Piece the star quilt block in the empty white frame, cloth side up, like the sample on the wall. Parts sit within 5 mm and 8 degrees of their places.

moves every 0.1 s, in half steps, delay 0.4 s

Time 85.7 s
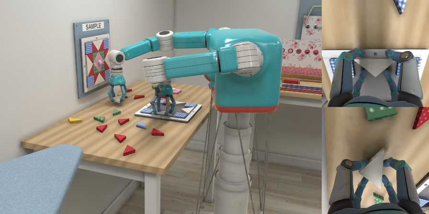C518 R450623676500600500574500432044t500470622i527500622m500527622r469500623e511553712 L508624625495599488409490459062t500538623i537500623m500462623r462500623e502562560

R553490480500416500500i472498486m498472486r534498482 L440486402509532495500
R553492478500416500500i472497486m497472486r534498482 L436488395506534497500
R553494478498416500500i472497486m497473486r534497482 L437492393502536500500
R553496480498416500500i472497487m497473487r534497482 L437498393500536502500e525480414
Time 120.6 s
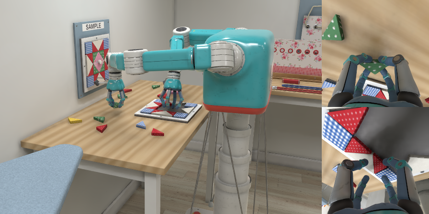C518 R515619635493598482591499459047t500470623i531500623m500530623r470500623e532547713 L455622637500600500430500572028t500518621i519500621m500476622r477500622e483557572

R462490626504540499500 L557490515500566500500i475496485m497534479r534497478
R462492626500540500500 L557490515500566500500i475496485m497534479r534497478
R462494626500538500500 L557492513500566500500t499483491i475496485m497534479r534496478
R462496626502538500500 L557494513500564500500t499483491i475496485m497534479r534496477
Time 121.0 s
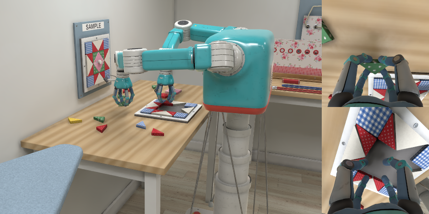C518 R507617661500600500577500436047t500470623i531500623m500530623r470500623e538540723 L466620640500600500469500595029t500518621i519500621m500476622r477500622e483556571

R462498626502538500500 L557496515500564500500t499483491i475496485m497534479r534496477
R460500626500538500500 L557496513498566500500i475496485m497534478r534496477
R460502626500538500500 L555496513498566500500t499483491i475496485m497534478r534496477
R462506626502538500500 L555496513500566500500t499483491i476496485m497534478r534496477
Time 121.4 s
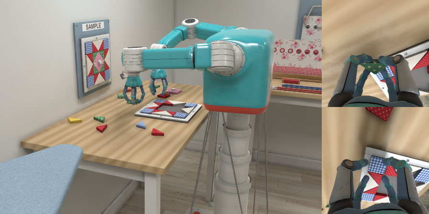C518 R498616690500600500555500416047t500470623i531500623m500530623r470500623e549540737 L478619644500600500520500598029t500518621i519500621m500476622r477500622e483555572

R462508626502538500500 L557498513500566500500t499483491i476495485m496534478r534496477
R460510626502538502500 L557500513500564500500t499483491i476495486m496534479r534496477
R461510620502536502500 L557500515500564498500t499483491i476495486m496534479r534496477
R467512607500534500500 L555500515500566498500t499483491i476495486m496534478r534496477
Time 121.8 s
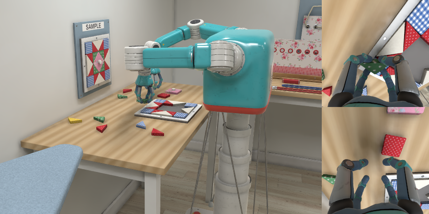C518 R491617715500600499531499405047t500470623i531500623m500530623r470500623e555543742 L489618646500600500560500580029t500518621i519500621m500476622r477500622e484554576

R473510587502526500500 L555502513500566500500t499483491i476495486m496534478r534496477
R485504555502516502500 L555504513500566500500t499484491i476495486m496534478r534496477
R495498526502508502500 L557504513500566500500t499484491i476495486m496534478r534495477
R499498510 L557504513500564500500t499484491i476495486m496534478r534495476
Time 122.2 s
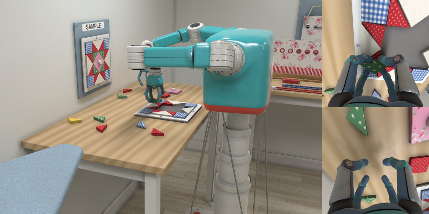C518 R481620745500600499500499400047t500470623i531500623m500530623r470500623e551549740 L502619650501600500594500535029t500518621i519500621m500476622r477500622e486555581

L555506513500562500500t499484491i477495486m496534478r534495476
L547506512500556500500t499484491i477495486m496534478r534495477
L537504509500544500500i477494486m496534478r533495478
L524500505500528500500t499484492i477494487m496534478r533495478
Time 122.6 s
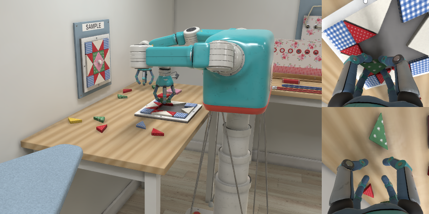C518 R479621753500600500493500400047t500470623i531500623m500530623r470500623e548552737 L513620653500600500600500491029t500518621i519500621m500476622r477500622e489555587

L514500502500514500500t499484492i477494487m496534478r533495478
Lt499484492i477494487m496534478r534495478
L502498500t499484492i477494487m495534478r534495477
Lt499484492i477494487m495534478r534495477
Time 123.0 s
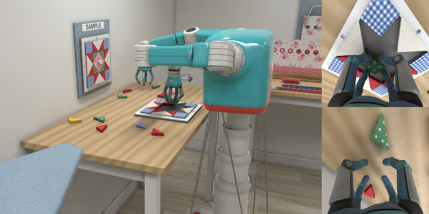C518 R479622753500600500493500400047t500470623i531500623m500530623r470500623e548552737 L522622655500600500588500453029t500518621i519500621m500476622r477500622e492555591

Lt499484492i477494487m495534478r534495478
Lt499484492i477494487m495534478r534495478 B501500502
Lt499484492i478494487m495534478r534494477 B503500514
Lt499485492i478494487m495534478r534494477 B507500532
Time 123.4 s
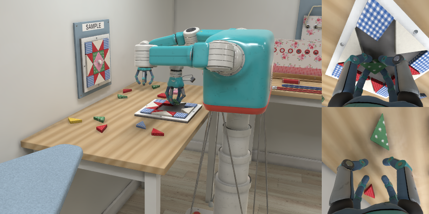C518 R479622753500600500493500400047t500470623i531500623m500530623r470500623e548552737 L523622655500600500587500451029t500519622i519500621m500476622r477500622e492555592

R499498496 L498498498t499485492i478493487m495534478r534494477 B509501546
Lt499485492i478493488m495534478r534494478 B510502548
R498498498 Lt499485492i478493487m495534477r534494477 B509504538
Lt499485492i478493487m495534477r534494477 B505506518
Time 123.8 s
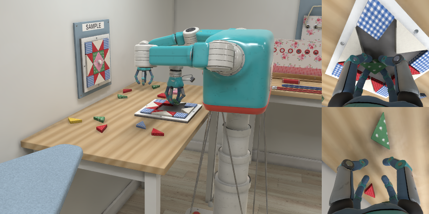C518 R472621749499600500497500400047t500470623i531500623m500530623r470500623e542552736 L520622653500600500589500455029t500519622i519500621m500476622r477500622e491555589

R505496505 Lt499485492i478493487m495534478r534494477
L508494501t499485492i478493487m495534478r534494477
Lt499485492i478493488m495534478r534494477
Lt499485492i478493488m495534478r534494477
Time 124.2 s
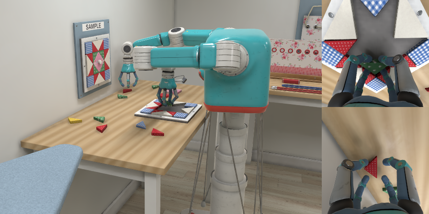C518 R453622736500600500509500400047t500470623i531500623m500530623r470500623e524552731 L512622647501600500594499466029t500519622i519500621m500476622r477500622e492555579

Lt499485492i479493488m495534478r534494477
Lt499485492i479493488m494534478r534494477
Lt499485492i479493488m494534478r534494477
Lt499485492i479492488m494534478r534494477
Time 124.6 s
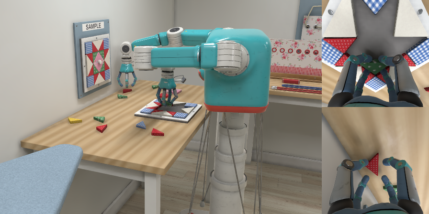C518 R454622737500600500508500400047t500470623i531500623m500530623r470500623e525552732 L512622647500600500594500466029t500519622i519500621m500476622r477500622e492555579

Lt499485493i479492488m494534478r534494477
Rt500499500i501500500m500501500r499500500 Lt499486493i479492488m494534478r534493477 B500500500
R500506496t500494500i505500500m500505500r495500500 L502504498t499486493i479492488m494534478r534493477
R497520492 L504514497t499485492i479492488m494534478r534493476
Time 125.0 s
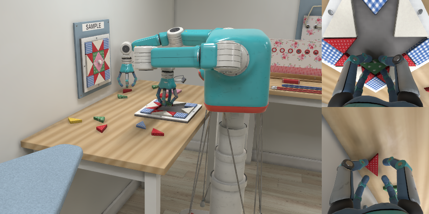C518 R454622737500600500508500400047t500470623i531500623m500530623r470500623e525552732 L513622647500600500594500466029t500519622i519500621m500476622r477500622e492555580

R495528493t500496500 L502520498t499486492i479492488m494534478r534493476
R499528496m500502500 L500522500t499486493i479492489m494534478r534493477
R502522498500500500500 L502516500t499486493i479492489m494534478r533493478
R504514500 L504510499t499486493i479492489m494534478r533493478
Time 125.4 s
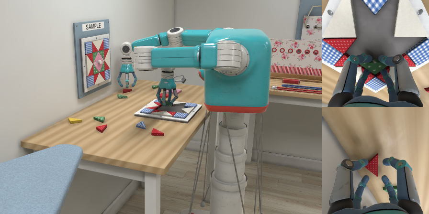C518 R454624736500600500508500400054t500466623i534500624m500533623r466500623e525554731 L513624647500600500594500466029t500519622i519500621m500476622r477500622e492556579

R502506500 Lt499486493i479492489m494534478r534493477
Lt499486493i479492489m494534478r534493477
Rr499500500 Lt499486493i480491489m494534478r534493477
Lt499486493i480491489m494534478r534493477
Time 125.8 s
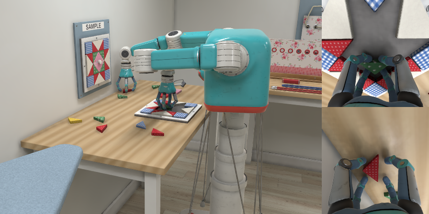C518 R454629736500600500508500400057t500464623i536500624m500535623r465500623e524557729 L513628647500600500594500466029t500519622i519500622m500476622r477500622e492559580

Ri499500499m500499500r500500501 Lt499487493i480493489m495533478r533494477
R502498500t500509500i490500500m500491500r509500500 Lt499493497i490497496m498517492r517498492
R502496500t500512500i488500500m500488500r512500500 L500498500500500502500t500501500i500500501m500500501r500500501
R502496500t500512500i488500500m500488500r512500500 L502496500499500506500t500502500i501500500m500499500r499500500
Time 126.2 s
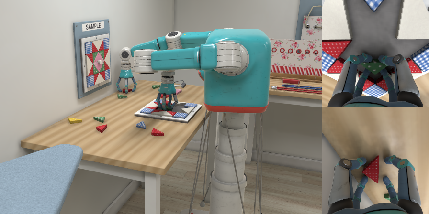C518 R454629736500600500508500400057t500464623i536500623m500535623r465500623e524557729 L513628647500600500594500466029t500519622i519500622m500476622r477500622e492559580

Rt500504500i496500500m500496500r504500500 L504494500497500508500t500503500i503500500m500498500r498500500
Rt500508497i487500495m500487495r513500495 L502492500494500513500t500503500i504500499m500497499r497500499
Rt500517492i475500487m500476487r525500487 L502490500492500519500t500507500i508500500m500494500r494500500
Rt500524487i467500480m500468480r533500480 L502490500489500525500t500508500i508500500m500494500
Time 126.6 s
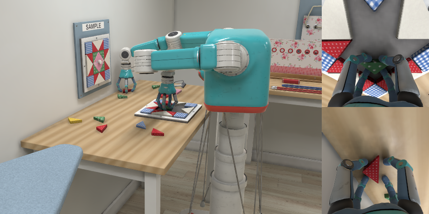C518 R454629736500600500508500400037t500475623i526500623m500526623r474500623e524557729 L513628647498600500594501466033t500521622i520500623m500474623r475500623e492558580

Ri472500483m500472483 L500492500484500530500t500506501i506500501m500497501r497500501
Rt500524486i475500485m500474484r533500480 L494494497487500525500m500500501
Rt500524487m500475485 L487494492495500511500i502500501
Ri476499486m499475485r533499480 L479496487500500504500m500501500
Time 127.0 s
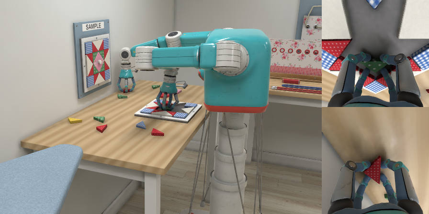C518 R454629736500600500508500400029t500476623i519500621m500519621r476500622e524557729 L513627647485599493593512465044t500527622i527500622m500469622r471500623e495554586

L475498487
R502488500 L477498489
R502478498i476499486m499475485r533499480 L483498492
R505468495500496500500i476498486m498475485r533498480 L489498495
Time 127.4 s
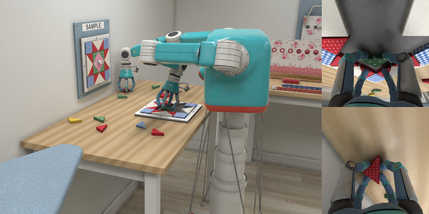C518 R454629736500600500508500400029t500476623i518500621m500519621r476500622e524557729 L510626646474596488591521464048t500530623i530500623m500469623r469500623e496552589

R511464491500492500500i476498486m498475485r533498480 L492496497
R527462475500476500500i476498486m498475485r533498480 L498490498500500498500
R548466452500452500500i476498486m498475485r533498480 L506482501503500494500
R569474430500430500500t500524486i476497486m497475485r533497480 L504478499505498489500
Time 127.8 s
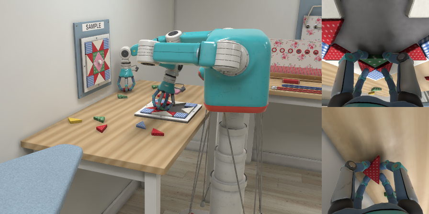C518 R454626735500600500509500400029t500476623i518500621m500519621r477500622e524555730 L505626643473596488591521464047t500530623i530500623m500469623r470500623e495551586

R581478415498418500500i476497486m497475485r533497480 L495476491510496483500
R586484406498412500500i476497486m497475484r533497479 L473476472513488479500
R589486404498408500500i477497486m497475484r533497479 L448478447513476479500
R590490404498408498500i477497486m497475485r533497479 L427482426513466479500
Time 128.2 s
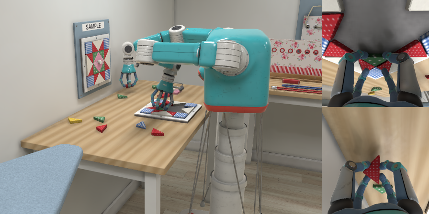C518 R463619725500600501542501409029t500476623i518500621m500519621r477500622e532546740 L505623643478597490592517465047t500530623i530500623m500469623r470500623e493550584

R589492404498408498500i477496486m497475485r533497479 L412486414512458481500
R588496406500408500500i477496486m496475485r533497479e497490496 L405490408507456489500
R588498406500410500500i477496487m496476485r533496479e487492488 L405492406502456496500
R590502406498410498500i477496487m496476485r533496479e478500481 L405496406500454500500
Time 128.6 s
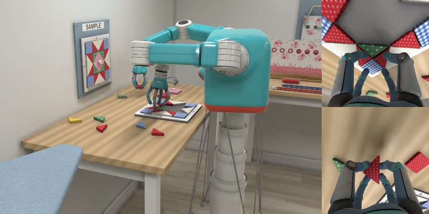C518 R482617705500600500590500457029t500476622i518500621m500519621r477500622e538542745 L495619633494600497598505482047t500530623i530500623m500469623r470500623e487550565

R590506408498408498500i478496487m496476485r533496479e469508472 L405502406500454500500
R588508408498408500500i478496487m496476486r533496479e461510461 L405506408500456500500
R588510408498410500500i478496487m496476486r533496479e448510445 L405510408500456500500
R581512415500418500500i478495488m496476486r533496479e447516437 L414512415500458500500e503506474
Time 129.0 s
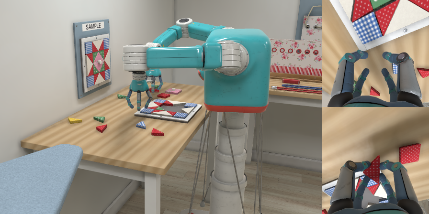C518 R501617684500600500597500526029t500476622i518500621m500519621r477500622e536540743 L473618612500600500599500517047t500530623i530500623m500469623r470500623e486550543

R570512426500428500500i478495488m496476486r533496479 L425512426500464502500e507512475
R551510448498448498500i478495488m495477486r533496479 L446510447500474502500
R530504471498472498500t499524486i478495488m495477486r534496479 L474506469498486500500
R512498487500488500500t499524486i478495488m495477487r534496479 L489498489
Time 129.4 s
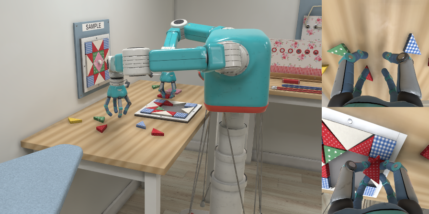C518 R518619666500600500564500577029t500476622i518500621m500519621r477500622e525543732 L455620594501600500589499546047t500530623i530500623m500469623r470500623e488551531

R504498497t499524486i478495488m495477487r533495479 L498498498500498502500
Rt499524486i478495488m495477487r533495479
Rt499524486i479495488m495477486r534495478
R502498500t499524486i479494488m495477487r534495478 Lt500501500i501500500m500499500r499500500
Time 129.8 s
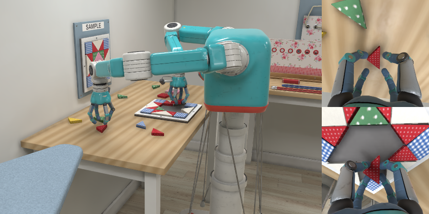C518 R527621656500600500535500594029t500477622i519500621m500519621r477500622e520545724 L444623584500600500580500560047t500530623i530500623m500469623r470500623e488553529

R502504500500502500500t499524486i479494489m495477487r533495479 L504506499t500503500i503500500m500497500r497500500
R502514502498504500500t499524486i479494489m495477487r533495479 L509520495
R500522502t499524486i479494489m494477487r533495479 L511528495
R500522502t499524486i479494489m494478487r534495478 L506528499t500501500
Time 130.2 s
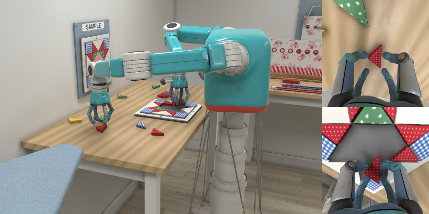C518 R527622656500600500534500594029t500477622i519500621m500519621r477500622e520545724 L444623584500600500580500560047t500530623i530500623m500469623r470500623e488553529

R502516500t499524486i479494489m494478487r534495478 L502522500
R502508498i479494488m494478487r533495478 L500514500
R500504498t499525486i480494489m494478488r533495479
R502500500t499525486i480494489m494478488r533494479 L502500500
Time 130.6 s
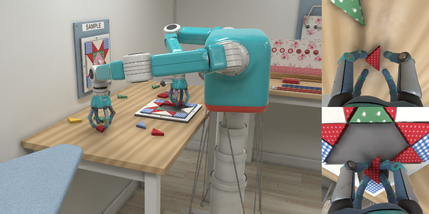C518 R527626656500600499536500593029t500477622i519500621m500519622r477500622e521549725 L446629584500600500580500560053t500533623i533500623m500467623r467500623e489556529

Rt499525485i480493489m494478487r533494479
Rt499525485i480493489m494478487r533494479
Rt499524486i481495490m495479488r532496480 L502500500500500500500t500499500i499500500m500501500r501500500
R500498500502500500500t500512495i490497496m497490496r517498493 L502498500t500491500i491500500m500509500r509500500
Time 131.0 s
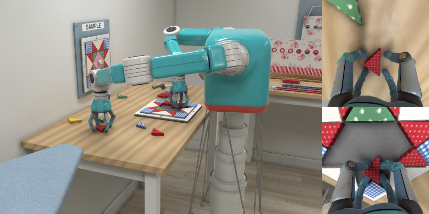C518 R527628656500600499536501593029t500477622i519500621m500519622r477500622e520550724 L445630584500600500580500560053t500533623i533500623m500467623r466500623e489557529

Rt500499500i500500501m500500501r500500501 L502496500t500488500i488500500m500512500r512500500
R500496498504500499500t500498500i502500500m500502500r499500500 Lt500488500i488500500m500512500r512500500
R502494498508500497500t500498500i503500500m500503500r498500500 L502496500t500496499i494500498m500506498r506500498
R500492498513500496500t500497499i504500499m500504499r497500499 Lt500489495i483500492m500517492r516500493
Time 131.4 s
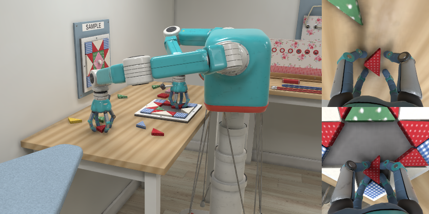C518 R527628656500600499536500593029t500477622i519500621m500519622r477500622e520550724 L445630584500600500580500560052t500533623i533500623m500467623r467500623e489557529

R500490498519500494500t500496500i508500500m500508500r496500499 Lt500481489i471500483m500529483r527500484
R499488496527498491500t500496500i508500501m500508501r495500500 Lt500478487i468500480m500533480r531500481
R499486496534498488500t500498501r497500501 Li467500479m500533479r528500483
R499486496536500486500i504500501 Lt500482490m500534478r526500484
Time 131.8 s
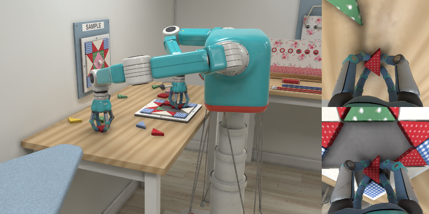C518 R527627656502600504536495593035t500473623i521500622m500522622r474500623e518549721 L446630584500600500580500560033t500523623i524500623m500476623r477500623e489557529

R497488496536500488500 Lm500533480
R500492504525498491500e488490450 L502488500m501533480
R508496515511500495500e498490488 L502478500
R513496524e504496515 L502470500
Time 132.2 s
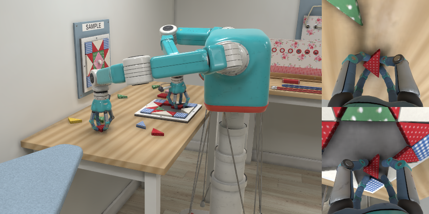C518 R526625656510596526534472590046t500470623i529500622m500529623r470500623e513547707 L446630584500600500580500560028t500518620i523500622m500476622r481500621e489557529

R515496528e507500525 L500462500i466499479m501533480r525499485
R513498526 L500468498t500483491i466499479m501533480r525499485
R512498520 L502480498i466499479m502533480r525499485
R508498513 L502488500i466498478m502533479r525498484
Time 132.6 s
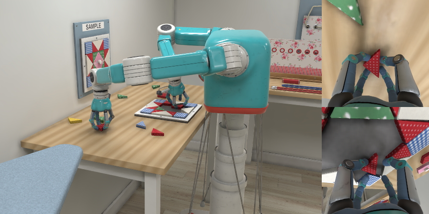C518 R527624658515590540532457585047t500470623i530500623m500530623r469500623e512545703 L446628584500600500580500560028t500518621i523500622m500476622r481500621e489555528

R505498509 Li466498478m502533479r525498484
R502492502498500502500 L506496503i466498478m502533479r525498485
R500484498494500503500 L509496505i466498478m502533479r525498485
R498480502483498506500 L524492517500496500500i466498478m503533479r525498485
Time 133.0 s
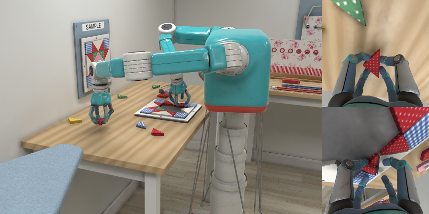C518 R530624663515591540532458585047t500470623i530500623m500530623r469500623e513545707 L445622584500600500580500560028t500518621i523500622m500476622r481500621e489553528

R497478510470498510500 L542488533500492500500i466498478m503533479r525497485
R488482535464496512500 L560484550500490500500i466498478m503533479r525497485
R472484563465490510500 L573482558500490500500i466497478m503534479r525497485
R459486586467486508500 L579484560500488500500i466497478m503534479r525497486
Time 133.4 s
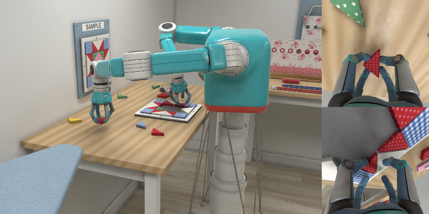C518 R529621663512593534533464587047t500470623i530500623m500530623r469500623e515543712 L448622585500600500579500561028t500518621i523500622m500476622r481500621e489552528

R451488601469484508500 L579486562500488500500t501483491i466497477m503534478r524497485
R448490610479482507500 L579490562500488500500t501483491i466497477m503534478r524497485
R450490613492480503500e589478559 L579492562500486498500t501483491i466497477m503534478r524497485
R452492611500480502500e570478539 L579494560500486498500i466497477m504534478r524497485
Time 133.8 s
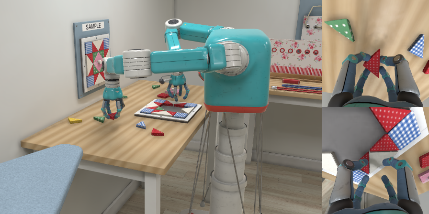C518 R523618676504600509528491596047t500470623i530500623m500530623r469500623e531539738 L463619597500600500574500567028t500518621i523500622m500476622r481500621e488551531

R454494613500480500500 L579496562500488500500t501484491i466497477m504534478r524497486e495500558
R457496616500480500500 L579498562500488500500t501484491i466497477m504534478r524497486e496498562
R460500614500482500500 L579500562500488500500t501484491i466497477m504534478r524496486
R464504614500480500500 L579504562500488500500i466497477m504534478r523496486
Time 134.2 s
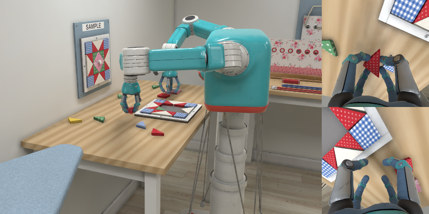C518 R512617700500600499514501599047t500470623i530500623m500530623r469500623e552535754 L480617611501600500567500574028t500518621i523500622m500476622r481500621e486551541

R465504617502480502500 L579504562502486500500t501484492i466497477m504534478r523496486
R469508617502480502500 L579508562502486500500t501484492i466497477m504534478r523496487
R471512617500480500500 L579510562500488500500t501484492i466497477m504534478r523496487
R476514610500482500500 L571510557500488500500t501484492i466496477m504534478r523496487
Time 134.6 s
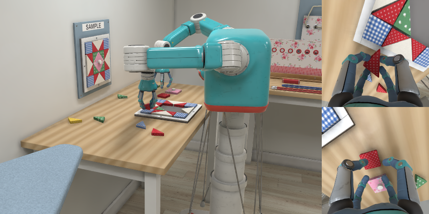C518 R502617726501600499500501600047t500470623i530500623m500530623r469500623e561535758 L497618625500600499560500580028t500519621i523500622m500476622r481500621e486552556

R482512597500484500500 L563510548500490500500t501484492i465496477m504534478r523496487
R488508567502488500500 L546508534502494498500t501484492i465496477m504534478r523496487
R493504537502494502500 L526504519502496498500t501484492i465496477m505534478r522496487
R498500516 L511500507500498500500t501484492i466496477m505534477r522496487
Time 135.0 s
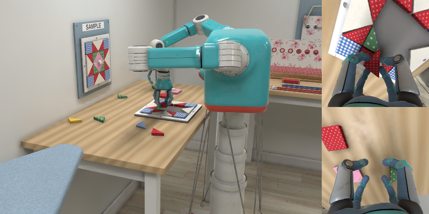C518 R496620752500600499486501599047t500470623i530500623m500530623r469500623e563538759 L514621639500600499552500586029t500519621i523500622m500477622r481500621e489555573

R501498504500498500500 Lt501484492i466496477m505534478r522495488
Lt501484492i466496477m505534478r522495488
Lt501485492i465496477m505534478r522495488
Rt500499500i501500500m500501500r499500500 Lt501485492i465496477m505534478r522495488
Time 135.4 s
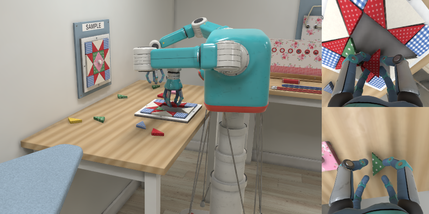C518 R494622762500600499481501598047t500470623i530500623m500530623r469500623e562541759 L521622644501600500549500587029t500519621i523500622m500477622r481500621e492557579

R502506498t500497500i504500500m500504500r497500500 L502504500500498500500t501485492i465496477m505534478r522495488
R502520498502500500500 L502514502t501485492i466496477m505534477r522495488
R502528498 L502520502502498500500t501485492i466496477m505534477r522495488
R502528500t500499500m500501500e492508497 L502520500t501485492i466496476m505534477r521495488
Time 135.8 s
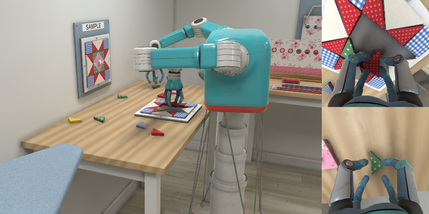C518 R494622763500600499480501598047t500470623i530500623m500530623r469500623e561541759 L521622644500600500549500587029t500519621i523500622m500477622r481500621e492556579

R502522500e492506497 L502516500t501485492i466496476m505534477r521495488
R500512498 L500510500t501485492i466496477m505534477r521495488
R500504498 L500504500t501485492i467495478m506534477r521495488
R500500500 Lt501485492i467495477m506534477r521495488
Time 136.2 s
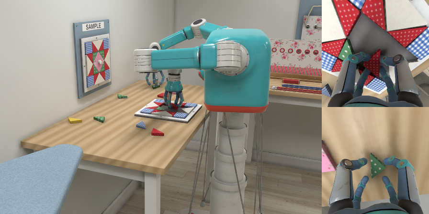C518 R494627762500600500480500598053t500467623i534500623m500534623r467500623e560543758 L521626644500600500547499588029t500519621i523500622m500477622r481500621e492559579

Lt501485492i466495477m506534477r521494488
Ri500500501 Lt501485492i466495477m506534477r521494488
Rt500501500r501500500 Lt501486493i467497478m504534478r520496489
R502498500t500509500i492500500m500491500r509500500 Lt501493497i483498492m502518492r510497496
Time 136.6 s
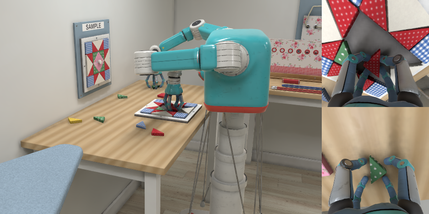C518 R494630762500600500480500598054t500467623i534500623m500534623r467500623e559544758 L521628644500600501548499588029t500519621i523500622m500477622r481500621e492560579

Rt500512500i488500500m500489500r512500500 L502496500498500500500t500501500i500500501m500500501r500500501
R502496500t500512500i488500500m500488500r512500500 L502496500496500498500t500502500i501500500m500499500r499500500
Rt500505500i493500500m500495500r506500500 L500494500495500493500t500503500i502500500m500498500r497500500
Rt500501500i499500500m500499500r501500500 L500492500494500487500t500503500i503500499m500498499r496500499
